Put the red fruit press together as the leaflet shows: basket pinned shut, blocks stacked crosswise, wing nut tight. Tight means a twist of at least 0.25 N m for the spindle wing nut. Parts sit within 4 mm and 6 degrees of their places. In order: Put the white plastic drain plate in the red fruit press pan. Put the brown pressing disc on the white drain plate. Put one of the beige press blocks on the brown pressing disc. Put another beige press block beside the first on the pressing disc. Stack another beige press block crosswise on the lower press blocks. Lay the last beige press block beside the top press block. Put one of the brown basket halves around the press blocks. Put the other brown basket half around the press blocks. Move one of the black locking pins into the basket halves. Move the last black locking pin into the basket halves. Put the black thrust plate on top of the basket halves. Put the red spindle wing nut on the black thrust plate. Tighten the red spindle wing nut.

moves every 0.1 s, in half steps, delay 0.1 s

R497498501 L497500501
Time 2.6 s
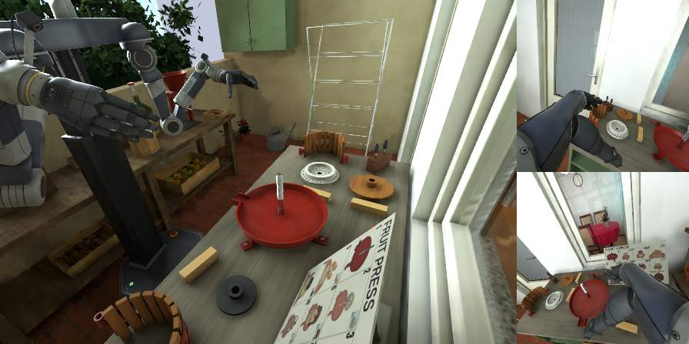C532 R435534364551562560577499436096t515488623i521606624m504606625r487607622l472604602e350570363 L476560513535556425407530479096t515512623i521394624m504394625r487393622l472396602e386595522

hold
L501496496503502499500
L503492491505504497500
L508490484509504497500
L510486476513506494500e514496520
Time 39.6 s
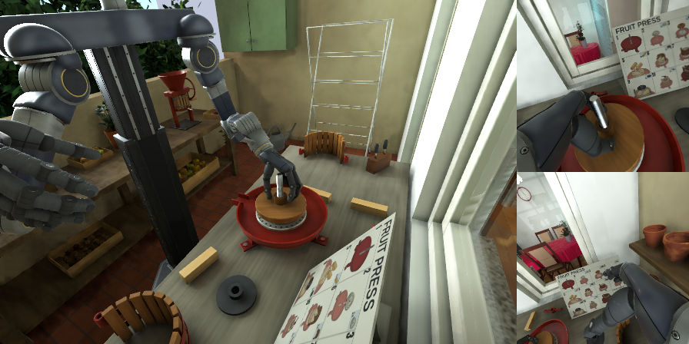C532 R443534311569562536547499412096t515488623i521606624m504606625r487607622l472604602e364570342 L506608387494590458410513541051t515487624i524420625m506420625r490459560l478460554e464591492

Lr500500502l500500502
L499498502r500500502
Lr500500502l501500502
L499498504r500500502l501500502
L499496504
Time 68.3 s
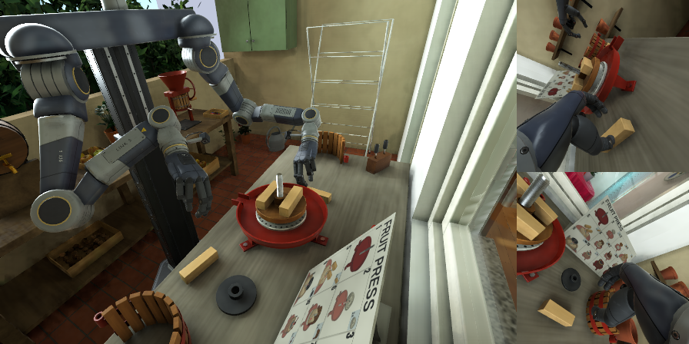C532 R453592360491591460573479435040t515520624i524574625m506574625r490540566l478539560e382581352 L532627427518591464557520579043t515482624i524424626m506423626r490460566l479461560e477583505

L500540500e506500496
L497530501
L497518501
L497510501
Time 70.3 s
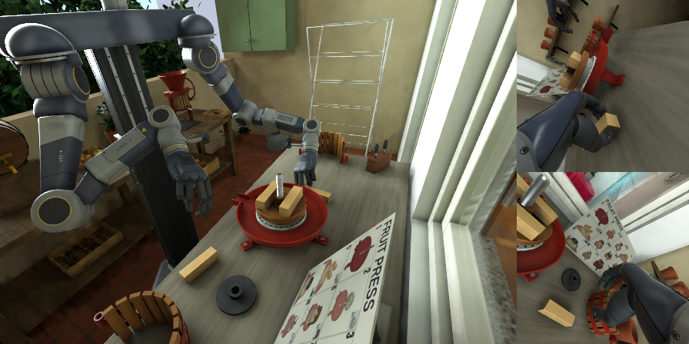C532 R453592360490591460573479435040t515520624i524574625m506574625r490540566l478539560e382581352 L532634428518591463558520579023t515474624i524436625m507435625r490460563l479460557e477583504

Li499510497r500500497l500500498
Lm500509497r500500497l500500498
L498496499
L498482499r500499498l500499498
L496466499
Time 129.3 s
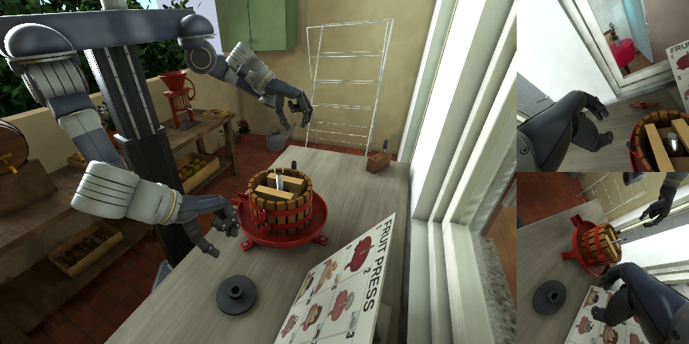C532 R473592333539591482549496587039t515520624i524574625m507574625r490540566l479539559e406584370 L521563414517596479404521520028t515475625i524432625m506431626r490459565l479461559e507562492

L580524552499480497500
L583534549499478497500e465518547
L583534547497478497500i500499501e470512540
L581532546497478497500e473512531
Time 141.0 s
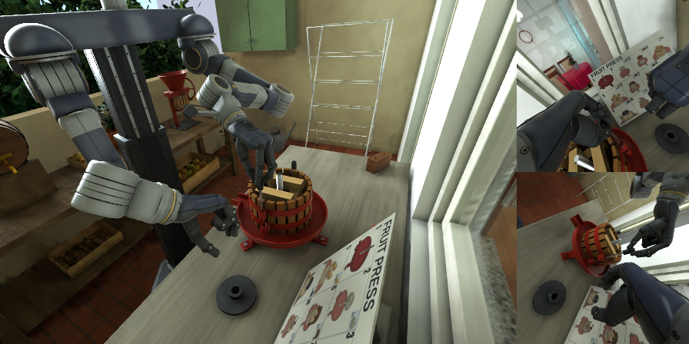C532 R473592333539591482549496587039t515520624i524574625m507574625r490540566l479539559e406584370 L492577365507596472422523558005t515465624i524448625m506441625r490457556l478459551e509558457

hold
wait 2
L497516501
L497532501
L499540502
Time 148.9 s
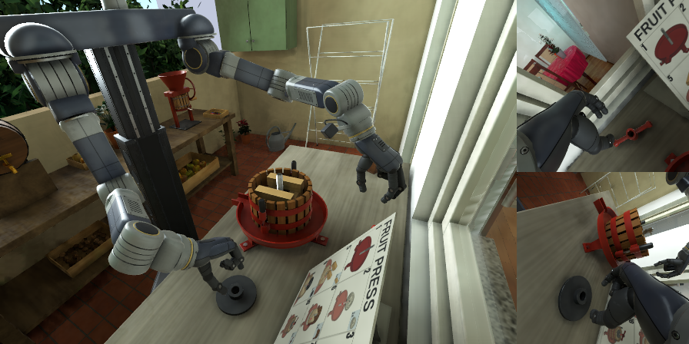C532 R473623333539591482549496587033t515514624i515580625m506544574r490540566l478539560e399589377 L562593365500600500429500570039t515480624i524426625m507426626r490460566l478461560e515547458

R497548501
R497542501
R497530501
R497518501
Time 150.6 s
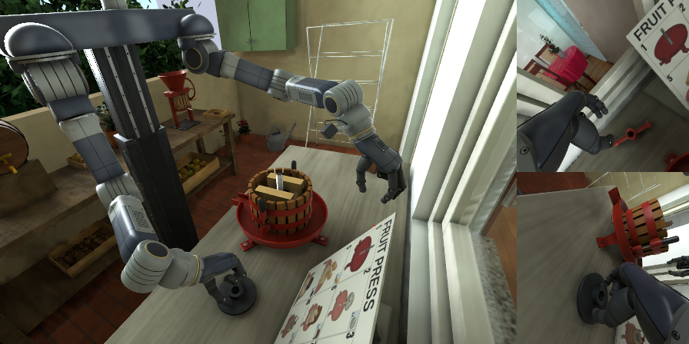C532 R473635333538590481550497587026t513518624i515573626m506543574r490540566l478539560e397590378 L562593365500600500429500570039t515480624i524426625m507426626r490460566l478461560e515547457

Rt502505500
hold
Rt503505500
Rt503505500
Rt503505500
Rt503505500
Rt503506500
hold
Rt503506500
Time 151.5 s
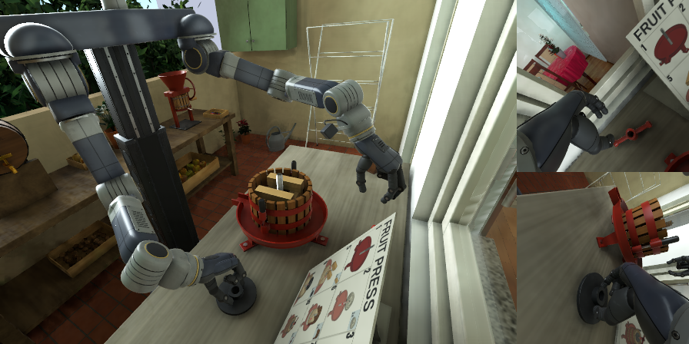C532 R473635333538590481550497587021t512522624i515573626m506544574r490540566l478539560e397590378 L561593365500600500429500570039t515480624i524426625m507426626r490460566l478461560e515547457

Rt503505500
Rt503506500
Rt503503500i500498500
Rt503510498i501490498m500500499r500500499l501500499
Rt504517495i502483496m500500497r500500497l501500497
Rt504522493i502480494
Ri502481495m500500497r500500497l501500497
Ri502481495m500500497r500500497l501500497
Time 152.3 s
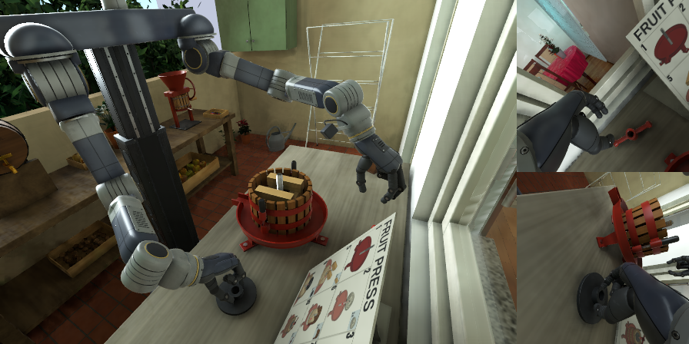C532 R473635333538590481550497587016t513526624i515571625m506544572r490540563l479539557e397590378 L562593365500600500429500570039t515480624i524426625m507426626r490460566l478461560e515547457

Rm500500497
Rm500500497r500500497l500500498
hold
R499492504m500500497r500501497l500501498
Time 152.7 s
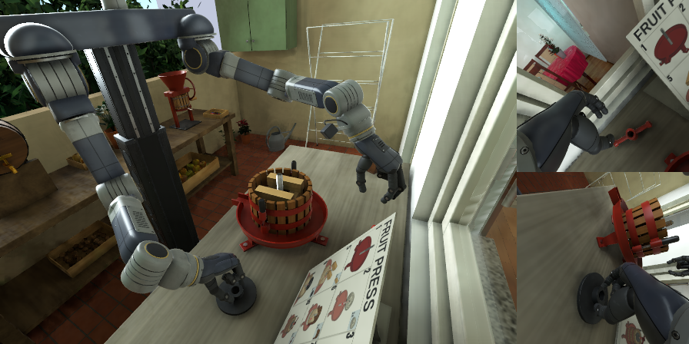C532 R473635333538590481550497587016t513526624i515571625m506544568r490540560l479539554e397590378 L561593365500600500429500570039t515480624i524426625m507426626r490460566l478461560e515547457

R499476504
R502450507m500500497
R506422513t501521494m500501498r499501499l500501499
R508404522
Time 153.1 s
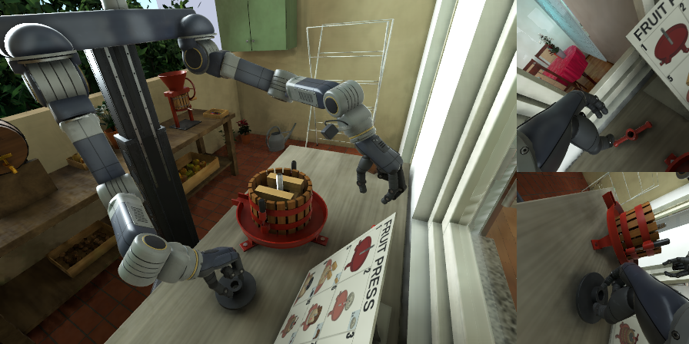C532 R473628334538591482550497587016t515526624i515571625m506544564r490541557l479540552e398590378 L562593365500600500429500570039t515480624i524426625m507426626r490460566l478461560e515547457

R512396527
R516394529m500501499r500501499l500501499
R516394527
R516394529e538482487
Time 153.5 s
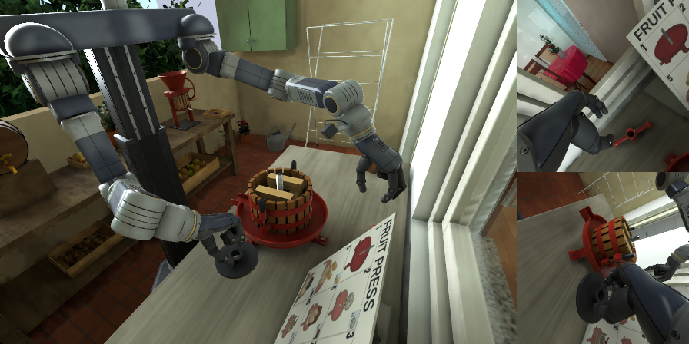C532 R476607339538591482550497587017t514527624i515571625m506545563r490542556l478542551e400589377 L562593365500600500429500570039t515480624i524426625m507426626r490460566l478461560e515547457

R514394528e545478486
R515396530t500520494i503480495r500501499
R516396533
R523406544
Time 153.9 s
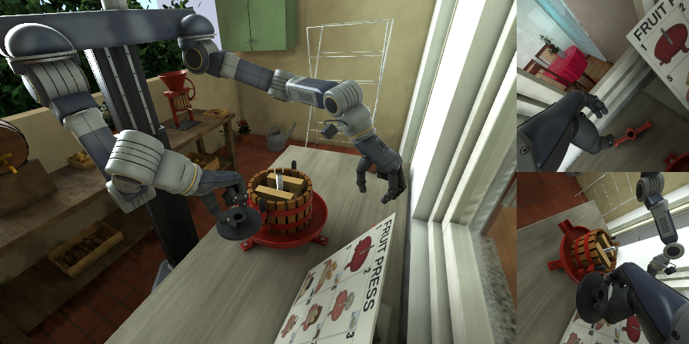C532 R480584345538591482550497587017t514527624i515571625m506545563r490543556l478542551e409585374 L562593365500600500429500570039t515480624i524426625m507426626r490460566l478461560e515547457

R533422560
R540444575
R547470586
R552494591
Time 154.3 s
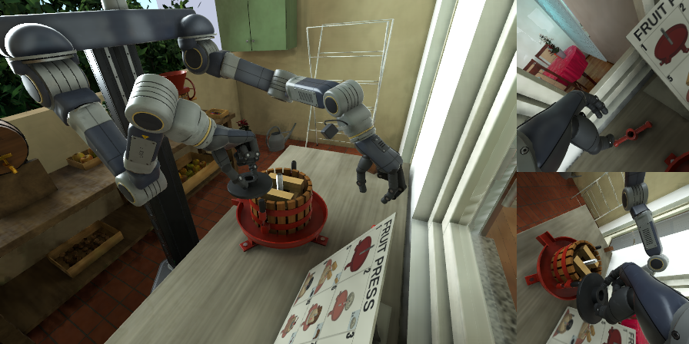C532 R488570359538591482550497587017t513527624i516571625m506545563r490543555l478542551e418579373 L562593365500600500429500570039t515480624i524426625m507426626r490460566l478461560e515547457

R551510593
R547522587
R540532575
R531532559
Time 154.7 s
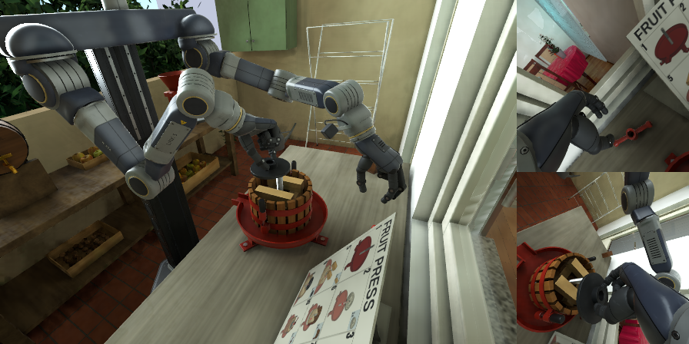C532 R500573378538591482550497587017t513527624i516571625m506545563r490543555l478542551e420580380 L562593365500600500429500570039t515480624i524426625m507426626r490460566l478461560e515547457

R521526543
R513516525
R504508514
R500502506
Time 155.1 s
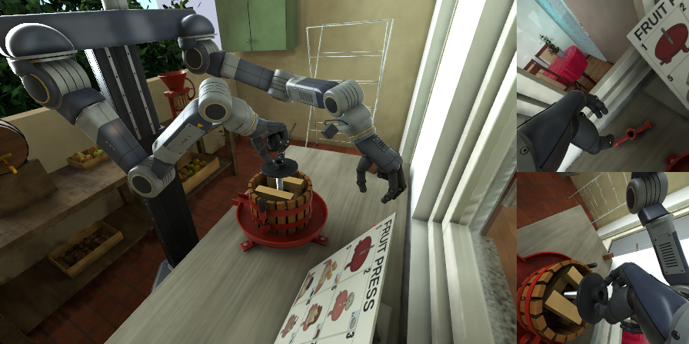C532 R505579386538591482550497587017t513527624i516571625m506545563r490543555l478542551e419581384 L562593365500600500429500570039t515480624i524426625m507426626r490460566l478461560e515547457

R497500503
hold
hold
hold
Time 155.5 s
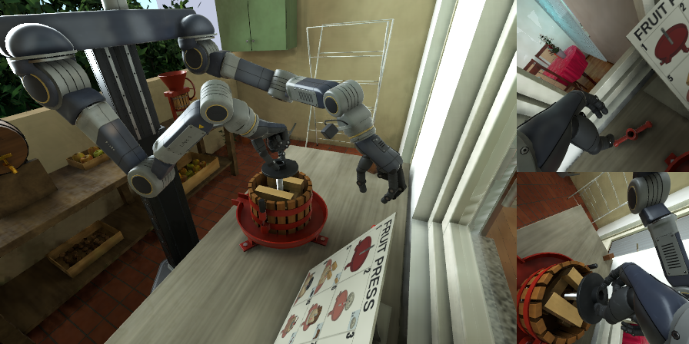C532 R505580387538591482550497587017t513527624i516571625m506545563r490543555l478542551e419582385 L562593365500600500429500570039t515480624i524426625m507426626r490460566l478461560e515547457

hold
R496504499502500501500
R494514498503500503500e498502506
R494518498503500503500
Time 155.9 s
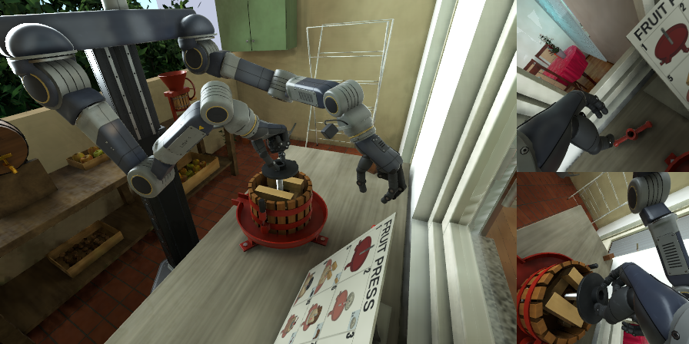C532 R505581387537591483550496587017t513527624i516571625m506545563r490543555l478542551e419582385 L562593365500600500429500570039t515480624i524426625m507426626r490460566l478461560e515547457

R496514501
R496512501
R496514501
R496520501
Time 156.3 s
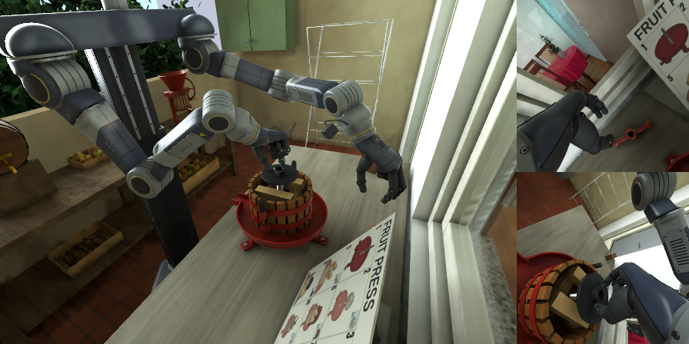C532 R505585387536592484550496587017t513527624i516571625m506545563r490543555l478542551e417583386 L562593365500600500429500570039t515480624i524426625m507426626r490460566l478461560e515547457

R497526501
R496524501
R496520501
R496512499
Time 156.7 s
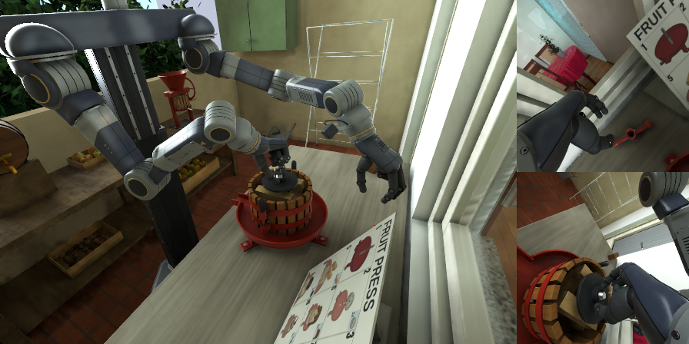C532 R505591387536592484550496587017t513527624i516571625m506545563r490543555l478542551e415585386 L562593365500600500429500570039t515480624i524426625m507426626r490460566l478461560e515547457

R496508501
hold
R497498501
hold
hold
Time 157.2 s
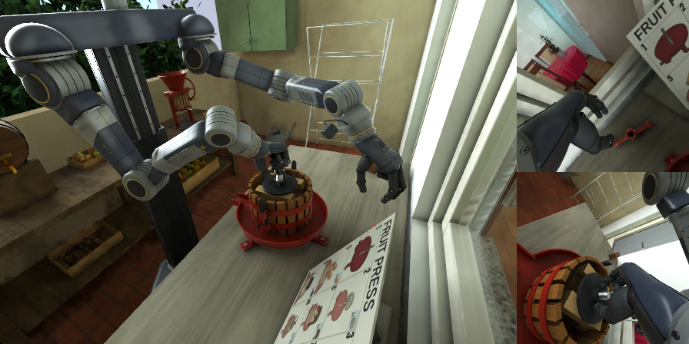C532 R505593387536592484550496587017t512527624i516571625m506545563r490543555l478542551e413585387 L562593365500600500429500570039t515480624i524426625m507426626r490460566l478461560e515547457

Rt501510498i501490498 L497516501t500503500i499497500m500497500
Rt501500500i500499500 L497536501t500504500i499496500m500496500
Rt500499500i500501500 L498560499t500504500i500496500
Rt500498500i500503500 L500576500t500503500i500497500m500497500
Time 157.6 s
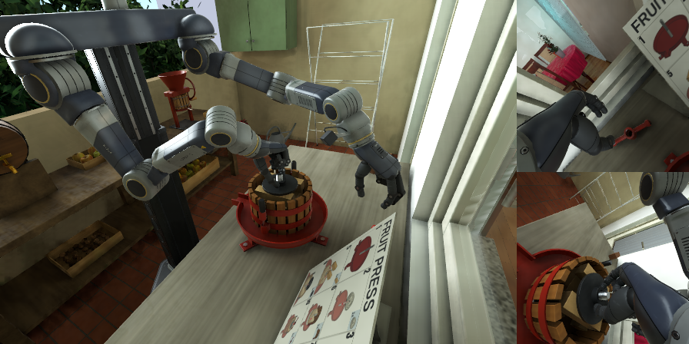C532 R505593387537592484550496587019t513525624i516572626m506545563r490543555l478542551e413585387 L562598365500600500429500570045t515483624i523423625m507423626r490460566l478461560e514549457

Rt500497500i500504500 L497582501e485526487
R498496499t500491500i500507500m500499503r500499502l500499501 L496578501
Rt502491500i500505500m500499506r500498506l501497503 L497562501
R496494501t502494500i500502500r500499504l500499504 L497544501
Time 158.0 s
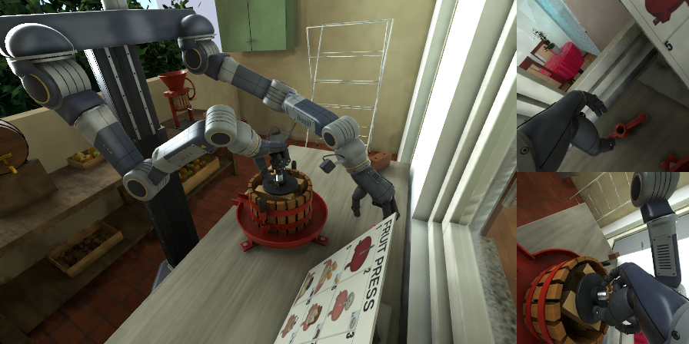C532 R505592387537592484550496587029t513517624i515579626m506544566r490541558l478540552e414585387 L562617365500600500429500570049t515485624i523421625m507421626r490460566l478461560e510556455

R496480501m500500506r500499503l500499503 L497524501
R491462501m500500505r500499505l500499505 L497512501
R476450502500504500500m500499505
R461446497503510499500t501501500i500499500r500500504l501500504 L496500501
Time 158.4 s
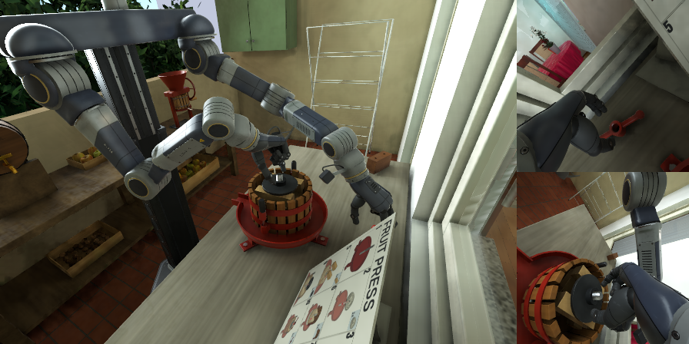C532 R504587387537592483550496587031t514515624i515579626m506544572r490540563l478539557e415584386 L562621365500600500429500570049t515485624i523421625m507421626r490460566l478461560e509557454

R459464478508520496500 L496498501
R462488458510530495500
R465502446510534495500
R466504444511536493500t500501500i500499500
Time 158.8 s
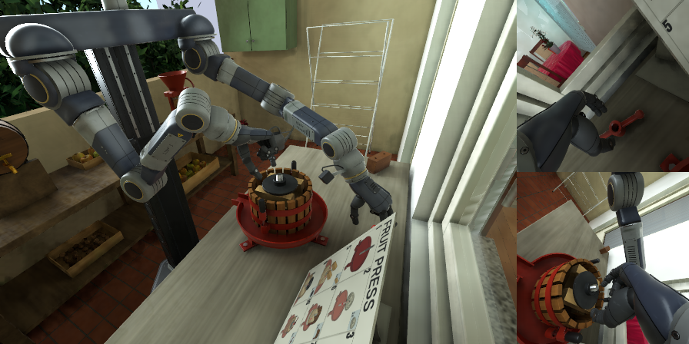C532 R495581379536591482566489574030t515516624i516578626m506543574r490540566l479539560e409588386 L562621365500600500429500570049t515485624i523421625m507421626r490460566l478461560e509557454

R467502447511536493500
R467502447511536493500
R467504447511534493500
R467504447512534496500i500499500
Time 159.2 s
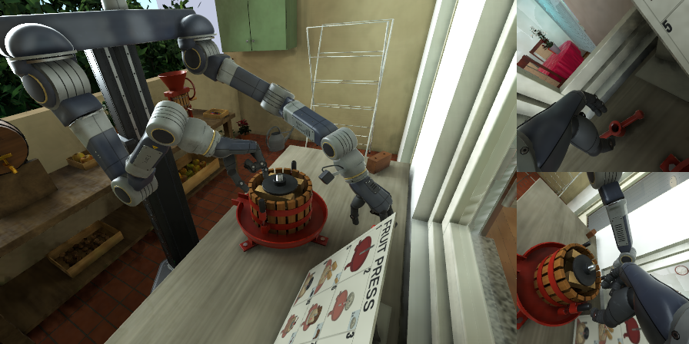C532 R489582369536591480581480555029t515517624i516577626m506543574r490540566l479539560e403591388 L562621365500600500429500570049t515485624i523421625m507421626r490460566l478461560e509557454

R468502445512536496500t500505499i500495499m500500499r500500499l500500499
R468502445511536493500t499500500i500499500m500501500r500500501l500499500
R467504447511534493500t499500500l500499500
R467504447510536495500t500500501i499500500m500500501r500500501l500500501
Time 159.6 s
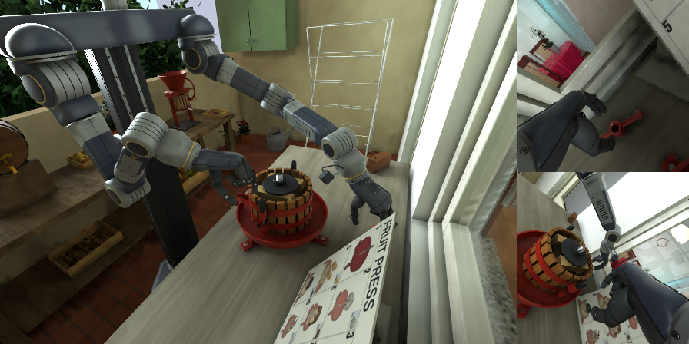C532 R481583355535591479592471527027t515518624i516575625m506544574r490540566l479538560e394593390 L562621365500600500429500570049t515485624i523421625m507421626r490460566l478461560e509557454

R469502447510536495500t501500500i499500500
R469502447511536493500t501501500i500499500l500501500
R467504447511534493500
R467502447511534493500t500501500i500499500
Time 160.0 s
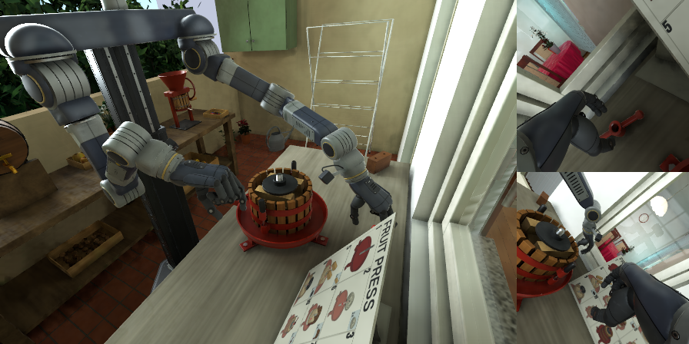C532 R475584343533592478594466499026t515519624i515575625m506543574r490540566l478539560e390594392 L562621365500600500429500570049t515485624i523421625m507421626r490460566l478461560e509557454

R467502447510536495500
R469502447508536494500t500501500i500499500
R473502455508530494500
R478502465508524496500
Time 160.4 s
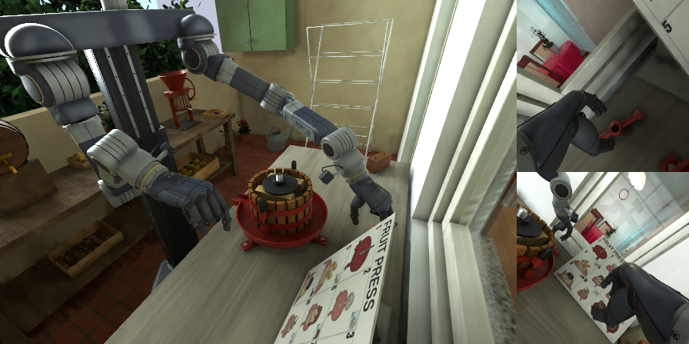C532 R469584333531592476590463475025t515519624i515574625m506543574r490540566l478539560e388595393 L562621365500600500429500570049t515485624i523421625m507421626r490460566l478461560e509557454

R484502478505516497500
R490500486503510499500
hold
hold
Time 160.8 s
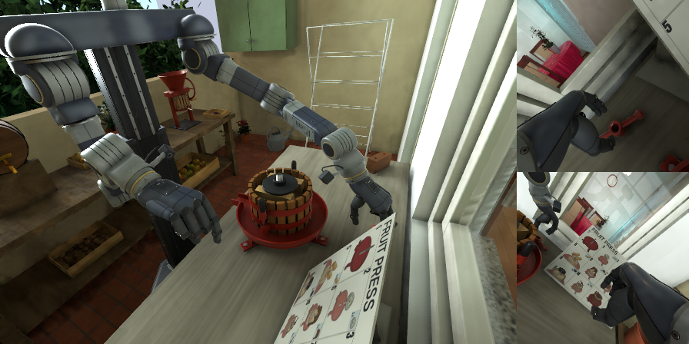C532 R466585328530592477586463464024t515519624i515574625m506543574r490540566l478539560e388595393 L562621365500600500429500570049t515485624i523421625m507421626r490460566l478461560e509557454

hold
hold
hold
R499500502
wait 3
L497512501
L498528499
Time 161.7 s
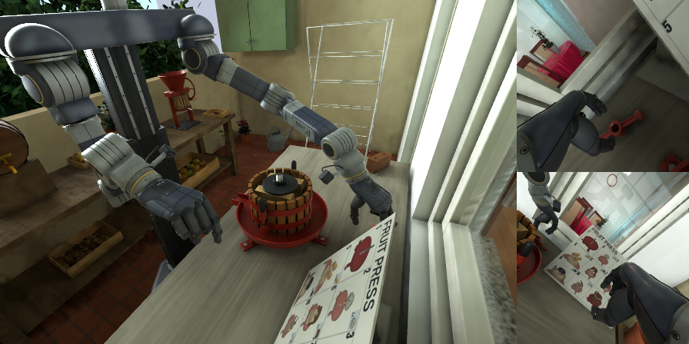C532 R466585329530592476586463464024t515519624i515574625m506543574r490540566l478539560e388595393 L562621365500600500429500570049t515485624i523421625m507421626r490460566l478461560e509557454

L497540501
L497542501
L497538501
L499528502
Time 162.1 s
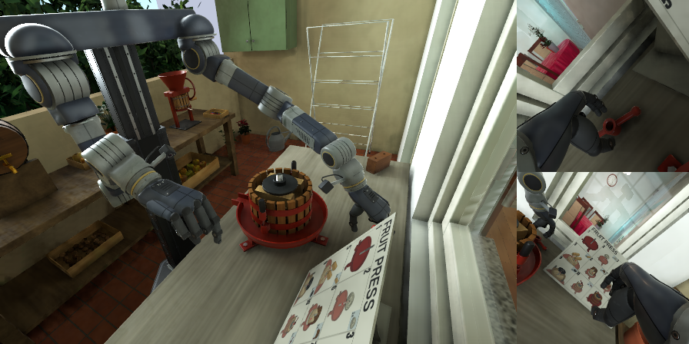C532 R466585329530592477586463464024t515519624i515574625m506543574r490540566l478539560e388595393 L562629365500600500429500570049t515485624i523421625m507421626r490460566l478461560e507559451

L497518501
L497510501500500500500
hold
hold
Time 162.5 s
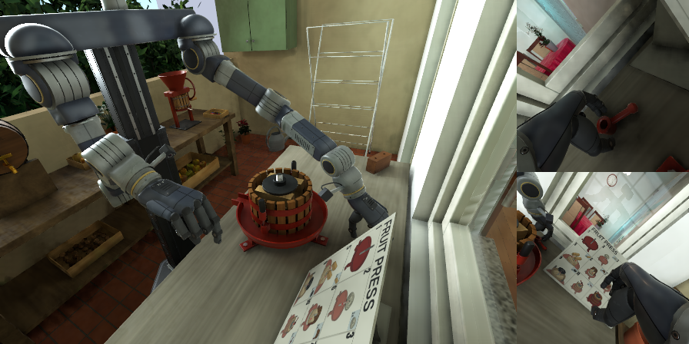C532 R466585329530592476586463464024t515519624i515574625m506543574r490540566l478539560e388595393 L562634365500600500429500570049t515485624i523421625m507421626r490460566l478461560e505560448

hold
Lt500494500i500505500m499506500
L497498503
Li500505500m500506500
Lt500496500i500505500m500506500
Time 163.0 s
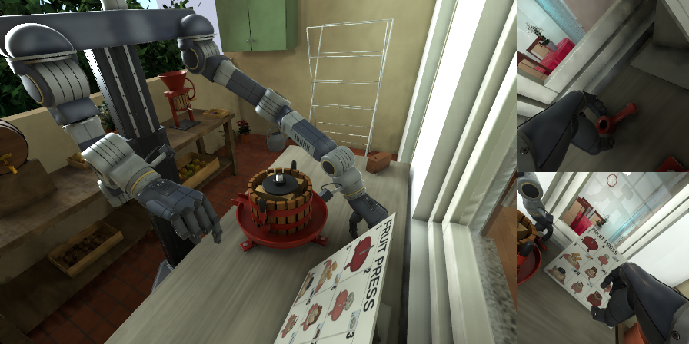C532 R466585329530592477586463464024t515519624i515574625m506543574r490540566l478539560e388595393 L562634365500600500429500570041t515481624i523425625m506425626r490460566l478461560e505560448

Lt500496500i500505500m500506500
L497498501t500496500i500505500m500506500
Lt500496500i500505500m500506500
Lt500500499i500505500m500501499
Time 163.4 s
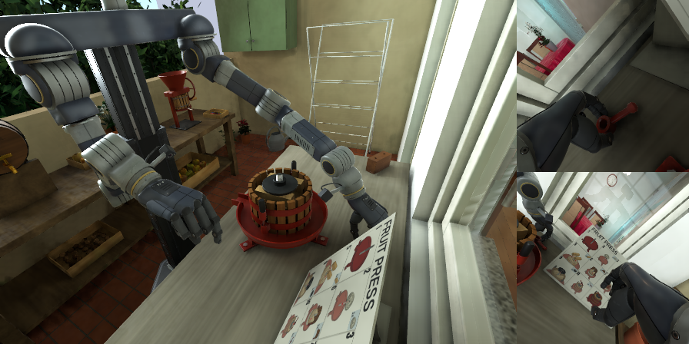C532 R466585329530592477586463464024t515519624i515574625m506543574r490540566l478539560e388595393 L562634365500600500429500570030t515477625i523431625m506432626r490460566l478461560e505560448

Li500505500m500500499
Lt501491498i500503499m500506498r500500499
Lt502481496i499506498m500510497r500500497l501500497
hold
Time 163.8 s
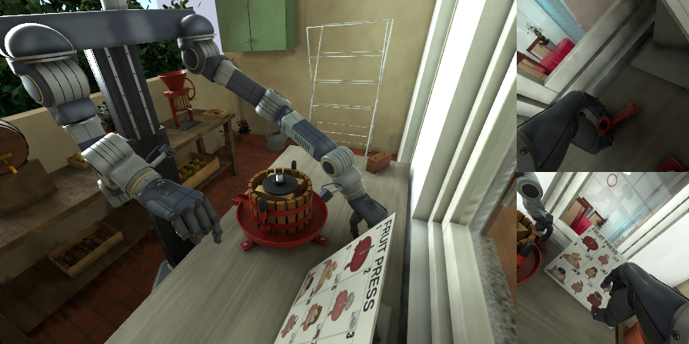C532 R466585329530592477586463464024t515519624i515574625m506543574r490540566l478539560e388595393 L562634365500600500429500570028t515477624i524434625m506433625r490460565l478461559e505560448

Li499506498r500500497
Lr500500497l501499497
Lt501484496
Lr500500497
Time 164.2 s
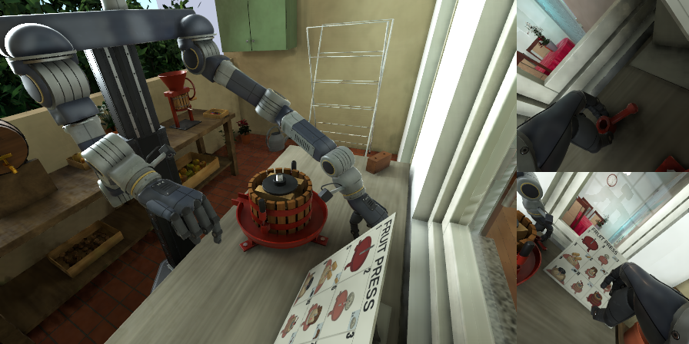C532 R466585329530592476586463464024t515519624i515574625m506543574r490540566l478539560e388595393 L562634365500600500429500570027t515475624i524434625m507433625r490460562l479461556e505560448

Lr500499497l500500498
L497488501
L497470501r500499497l500500498
L492446504t501482495i499507498m499510496l500499498e519486525
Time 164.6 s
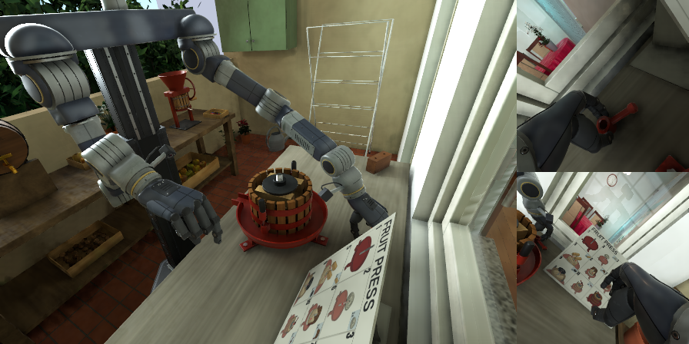C532 R466585328530592477586463464024t515519624i515574625m506543574r490540566l478539560e388595393 L562632365500600501429499570027t515475624i524434625m507433626r490459558l479460553e506560449

R497498503 L483422507t501480495i499508498m499511496r500499498e525482538
L473404510500502500500t501478494i499509498m499512496l500499499e525482544
L468396513t501477493i499510497m500513495r499498499e524480542
L466394514500504500500l500499500e522476535
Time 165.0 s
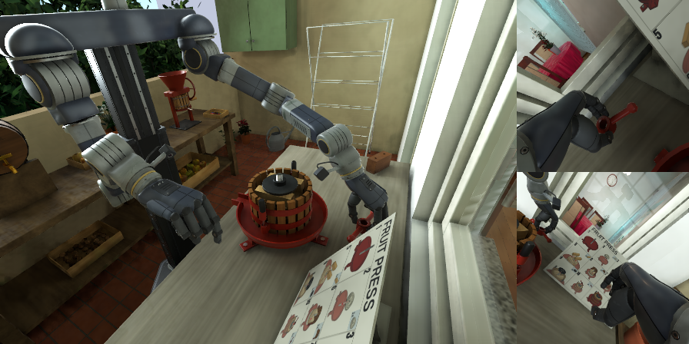C532 R466585329530592477586463464024t515519624i515574625m506543574r490540566l478539560e387595393 L557614367500600500429500571026t515474624i524434625m506433626r490458556l478459551e511556459

L464392513e520472528
L464392513e518470521
L464392513501504503500e518466515
L457398515e516466514
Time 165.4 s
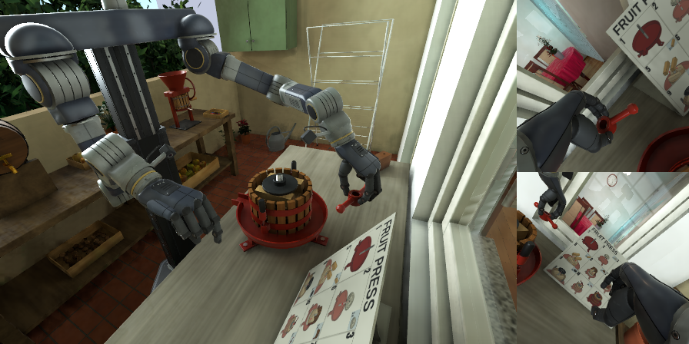C532 R466585329530592477586463464024t515519624i515574625m506543574r490540566l478539560e387595393 L551594369501600500430500572026t515475624i524434625m507433626r490457556l478458551e514552464

L442408521500506500500e513472517
L427426528500506500500e509484524
L411452533501508503500e504498527
L399478536501508503500e497510527
